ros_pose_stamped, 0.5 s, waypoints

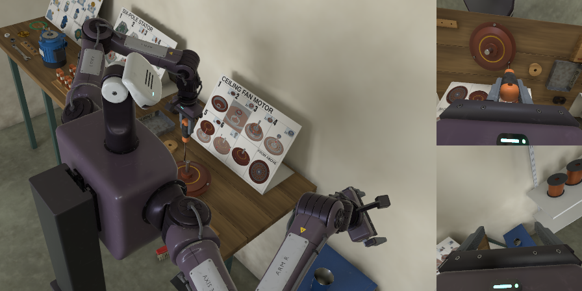R 464 -461 426, 81 -9 -57, -34 -88 -33, 110. L 469 263 210, 4 1 -100, -5 100 0, 31. Base. Camera -334 -700 1266, 53 52 -67, 75 -65 9
right_pose: {position: {x: 0.4640, y: -0.4609, z: 0.4264}, orientation: {x: -0.855, y: 0.234, z: -0.457, w: 0.070}}
right_gripper: {position: 0.1100}
left_pose: {position: {x: 0.4687, y: 0.2627, z: 0.2103}, orientation: {x: -0.024, y: 1.000, z: 0.003, w: 0.018}}
left_gripper: {position: 0.0315}
base: {forward: 0.0000, left: 0.0000, turn_left: 0.000}

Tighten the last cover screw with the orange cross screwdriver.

right_pose: {position: {x: 0.4642, y: -0.4612, z: 0.4262}, orientation: {x: -0.856, y: 0.234, z: -0.456, w: 0.070}}
left_pose: {position: {x: 0.4680, y: 0.2617, z: 0.2056}, orientation: {x: -0.023, y: 1.000, z: 0.003, w: 0.018}}
left_gripper: {position: 0.0219}
base: {forward: 0.0000, left: 0.0002, turn_left: 0.000}
